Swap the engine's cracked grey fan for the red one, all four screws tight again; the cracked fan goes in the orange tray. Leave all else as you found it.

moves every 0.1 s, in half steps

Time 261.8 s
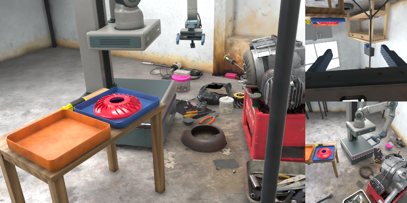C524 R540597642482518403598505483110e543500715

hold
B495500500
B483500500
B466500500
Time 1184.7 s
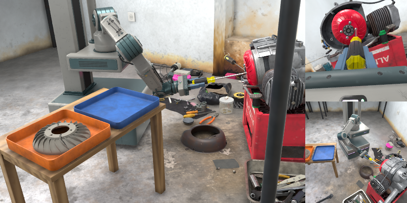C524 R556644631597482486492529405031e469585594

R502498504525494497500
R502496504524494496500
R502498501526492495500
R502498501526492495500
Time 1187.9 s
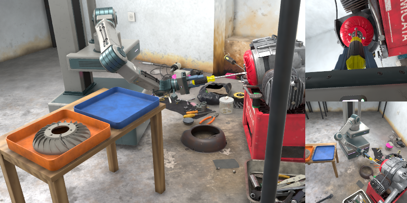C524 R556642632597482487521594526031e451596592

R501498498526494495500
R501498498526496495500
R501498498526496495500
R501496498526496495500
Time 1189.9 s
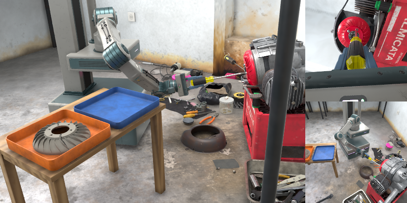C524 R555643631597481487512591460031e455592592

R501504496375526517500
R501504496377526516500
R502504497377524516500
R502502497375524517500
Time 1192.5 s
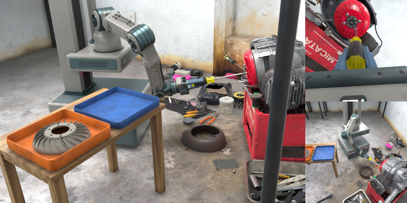C524 R555643629597481486476422442031e483576600

R503502502
R503502502
R503502502
R502500504
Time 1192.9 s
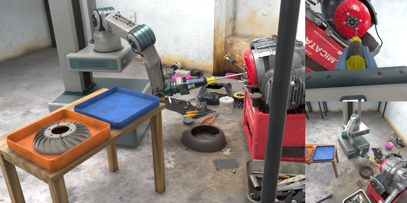C524 R556644630597481486476422442031e483576600

R501502506
hold
R501502506
hold
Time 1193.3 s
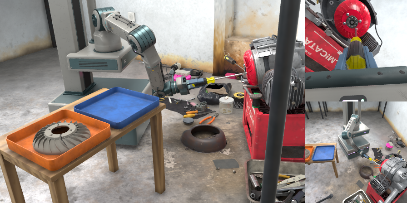C524 R556644630597481485475422442031e484577600

R503498500
R505496494
R505496494
hold
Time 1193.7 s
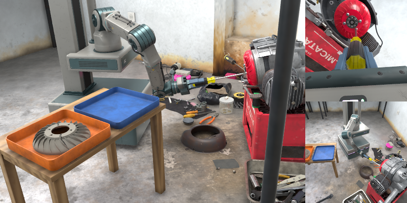C524 R556643630597481486476422442031e483576600

hold
R503498500511496499500
R503498500522494497500
R502498501528494496500
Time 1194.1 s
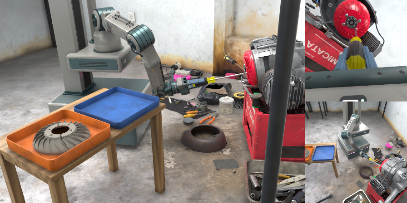C524 R556643629597481486477428434031e482576600

R502500501526494495500
R502500501526494495500
R502500501526494495500
R502498501528494496500
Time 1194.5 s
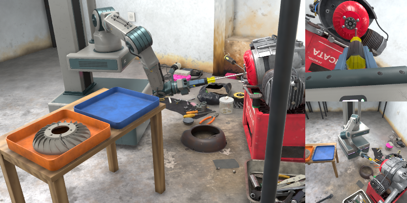C524 R556644630597481486478443421031e480578598

R502500501529494495500
R503500502528494496500
R503500502526494495500
R502498501526494495500
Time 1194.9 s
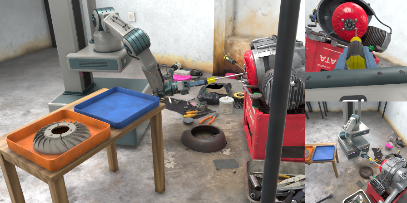C524 R556644630597481486479460411031e478579597

R502498501528492496500
R502498501528494496500
R503500502526494495500e481512492
R503500502526494495500
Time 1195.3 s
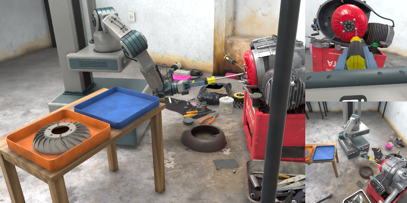C524 R557644630597481486482478404031e475581596

R503498502526494495500
R503498502528494496500
R502498501529492495500
R502498501528494494500
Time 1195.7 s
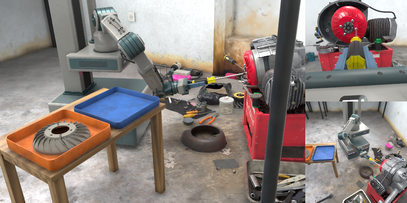C524 R557644631597482486485496401031e472583595

R503498502526494495500
R503498502526494495500
R503498502526494495500
R503498502526494495500
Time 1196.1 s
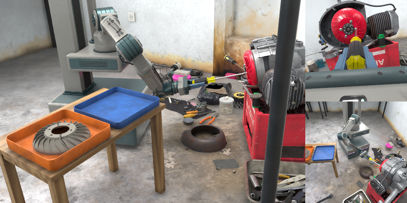C524 R557644631597482486489517402031e469585594

R502498501526492495500
R502498501529492495500
R503498502529494495500
R502496504526494495500
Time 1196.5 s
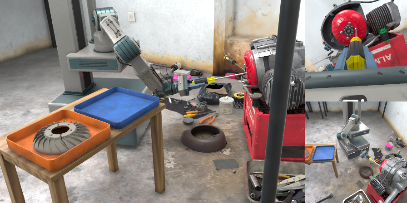C524 R557644631597482486493537407031e467586594

R502496501526494495500
R502496501526494495500
R502498501528494494500
R502498501526494495500
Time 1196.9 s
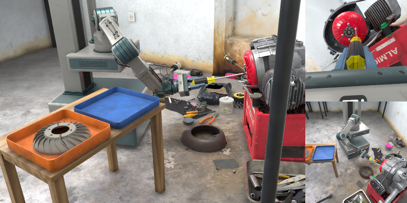C524 R557644632597482486498554416031e465587593

R502496501526492495500
R502496501526494495500
R502496504528494494500
R502498504528494494500
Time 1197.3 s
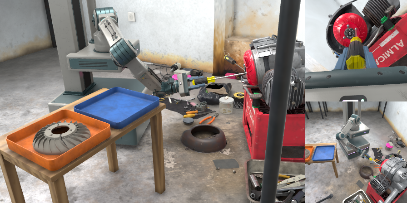C524 R557643632597482486502569428031e463589593

R502496501528494494500
R502496501526492495500
R502496501526494495500
R502496501528494494500
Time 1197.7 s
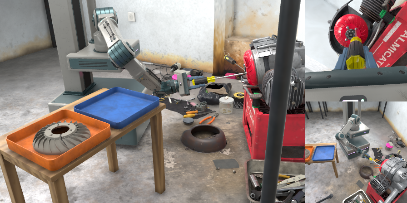C524 R557643632597482486506580440031e460590593

R502496501528494494500
R502496501526494495500e481512498
R502496501526494495500
R502496501528494494500
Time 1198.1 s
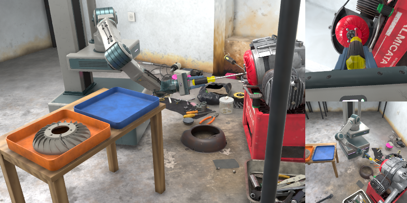C524 R557643632597482486511591460031e457592592

R502496501528494494500
R502496501528494494500
R502496501528494494500
R500496500526494492500
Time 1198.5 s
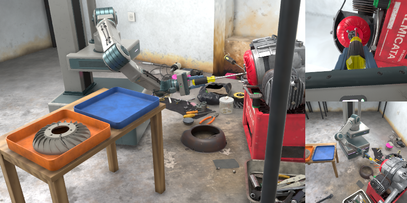C524 R557643632597482486515597479031e455594592

R500496500525494494500
R501496498525494494500
R500496500528494494500
R500496500528494494500
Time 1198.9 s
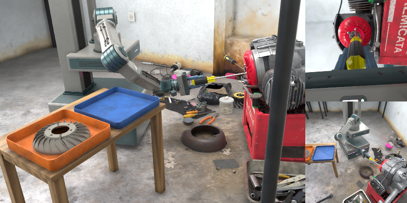C524 R557642632597482486518598498031e453595592

R502496501528494494500
R500496500528494494500
R500496500528494494500
R500496500522496494500
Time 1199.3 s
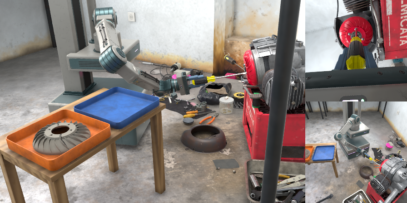C524 R556642632598482486520597516031e451596592

R500500500496500499500
R500500500489502501500
hold
hold
hold
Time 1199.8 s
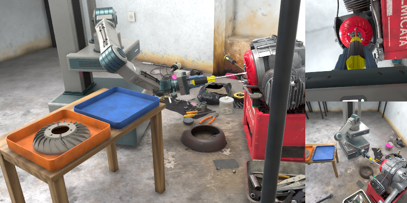C524 R556642632597482486519597512031e451596592

R473504502
R445506503504502501500
R414494487515506507500
R404474464525508514500
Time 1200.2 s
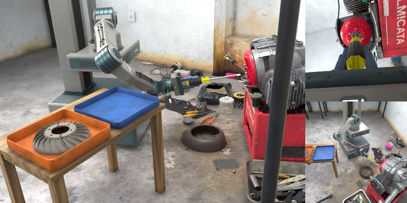C524 R547643632598485484518597516031e444595591

R404450438529510518500
R413436423529510518500
R422426411528510516500
R427424408526510515500
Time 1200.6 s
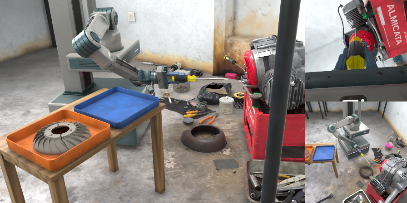C524 R529631617597501476507594534031e423571587

R432424404525512514500
R435424404523514510500
R438424401521516509500
R436424400522518507500
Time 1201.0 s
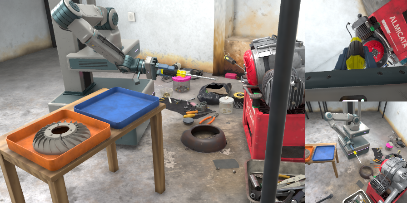C524 R516616597594513469504587549031e407541594

R434426396521524506500
R431430396520528503500
R427434395521534499500
R420438395523540493500
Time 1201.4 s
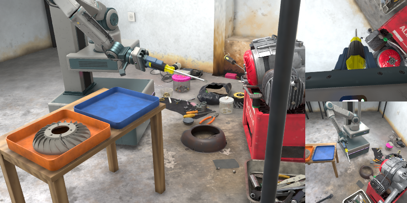C524 R502601576587521455512579560031e396520608

R410444394525550487500
R400454397526560480500
R390468410526572472500
R382482424527582468500
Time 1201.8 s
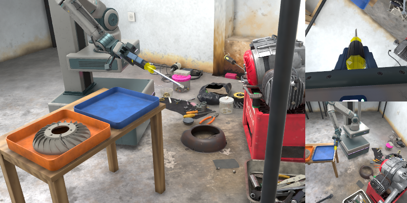C524 R483592556566522428547563562031e390511618

R379496444527586465500
R379504460524588463500
R380510475521590463500
R379510482518592464500
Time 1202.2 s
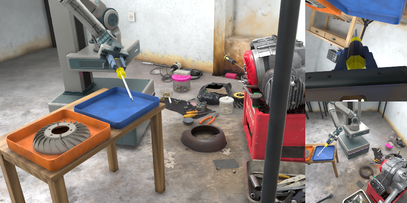C524 R458591547521526406588536529031e391509619

R377508488515594468500
R375502489512594471500
R369492482510590475500
R367486473504582475500
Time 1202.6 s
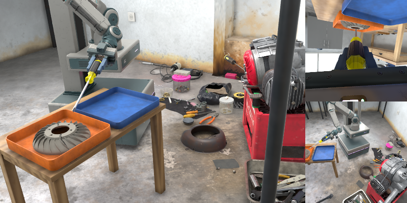C524 R433592544468536412595516472031e393509618

R376486457500564477500e474512508
R391496448498546480500e464524505
R422522457497528485500
R455548473496516489500
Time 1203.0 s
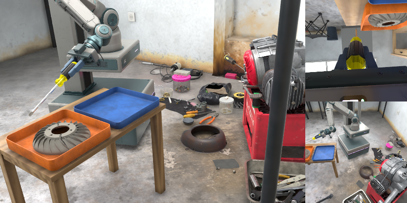C524 R411592535445542428580503440031e387513619

R483560487496506495500
R494552495
R500530500
hold
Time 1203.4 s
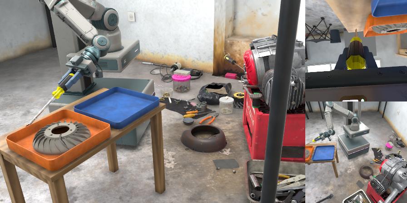C524 R409602534444542429579500438031e386520614

hold
hold
R503512502500500500507
R506526505
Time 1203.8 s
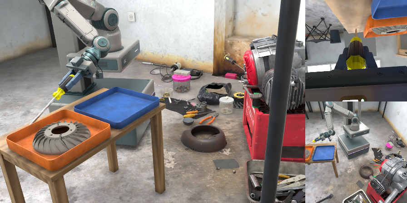C524 R409603534444542429579500438031e386521614

R508536509505500496500
R510538510513500490500e489520494
R509540512518500486500
R509540512519500485500
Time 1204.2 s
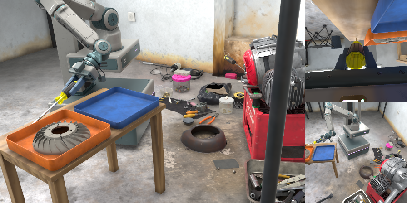C524 R411610536446550432579500438031e384525612

R509540512518500486500
R509538512518500486500
R508538509518500486500
R508540509519500485500
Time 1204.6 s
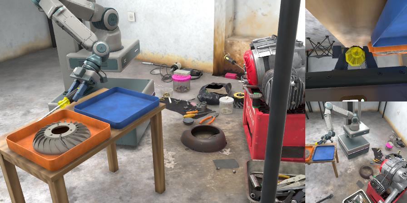C524 R413618538451562438579500438031e383527612

R507540508519500485500e483520502
R505536506517500485500
R504522505510500490500
hold
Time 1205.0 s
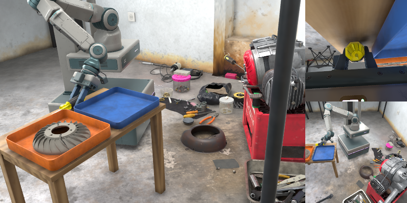C524 R414624539456570444579500438031e380531612

hold
hold
R498500499500500500510
R498500499500500500507
hold
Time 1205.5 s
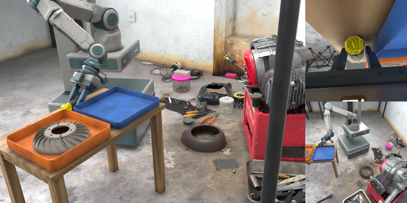C524 R414624539456570444579500438038e380531612

hold
R502488504
R507464508
R512428514
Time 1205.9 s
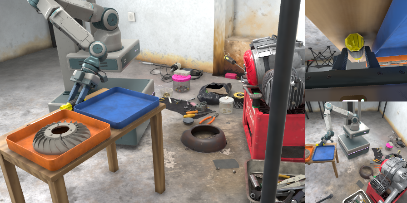C524 R414621540456571444579500438038e380528613

R517396521e511426541
R519378525e514416554
R520372526e517416559
R517398521e518434549
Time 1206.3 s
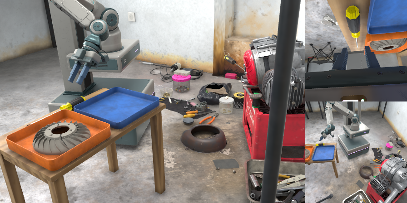C524 R418599544457571444579499438038e383512623

R510446510502500501500e509466525
hold
hold
hold
